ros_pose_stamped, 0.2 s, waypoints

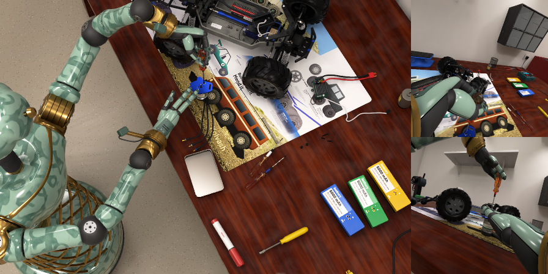R 334 321 775, -21 70 -69, 58 65 48, 25, tips 46 87 63, 22 120 81, 4 129 86. L 414 389 962, 57 -61 -55, -65 -75 16, 0, tips 13 -35 103, 14 -42 104, 6 -38 51. Camera 682 -334 2443, -13 34 -93, 95 31 -2
right_pose: {position: {x: 0.3340, y: 0.3213, z: 0.7751}, orientation: {x: -0.249, y: -0.884, z: -0.333, w: 0.214}}
right_gripper: {position: 0.0248}
right_thumb: {thumb_x: 0.0463, thumb_y: 0.0873, thumb_z: 0.0626}
right_index: {index_x: 0.0224, index_y: 0.1205, index_z: 0.0814}
right_middle: {middle_x: 0.0036, middle_y: 0.1288, middle_z: 0.0859}
left_pose: {position: {x: 0.4138, y: 0.3894, z: 0.9621}, orientation: {x: 0.837, y: -0.273, z: 0.415, w: 0.229}}
left_gripper: {position: 0.0000}
left_thumb: {thumb_x: 0.0129, thumb_y: -0.0349, thumb_z: 0.1029}
left_index: {index_x: 0.0143, index_y: -0.0424, index_z: 0.1036}
left_middle: {middle_x: 0.0056, middle_y: -0.0385, middle_z: 0.0515}

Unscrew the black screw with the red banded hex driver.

right_pose: {position: {x: 0.3332, y: 0.3213, z: 0.7743}, orientation: {x: -0.250, y: -0.884, z: -0.331, w: 0.216}}
right_gripper: {position: 0.0238}
right_thumb: {thumb_x: 0.0464, thumb_y: 0.0872, thumb_z: 0.0626}
right_index: {index_x: 0.0225, index_y: 0.1205, index_z: 0.0805}
right_middle: {middle_x: 0.0017, middle_y: 0.1273, middle_z: 0.0875}
left_pose: {position: {x: 0.4119, y: 0.3888, z: 0.9616}, orientation: {x: 0.815, y: -0.339, z: 0.393, w: 0.259}}
left_thumb: {thumb_x: 0.0149, thumb_y: -0.0559, thumb_z: 0.0919}
left_index: {index_x: 0.0173, index_y: -0.0264, index_z: 0.0956}
left_middle: {middle_x: 0.0055, middle_y: -0.0379, middle_z: 0.0528}
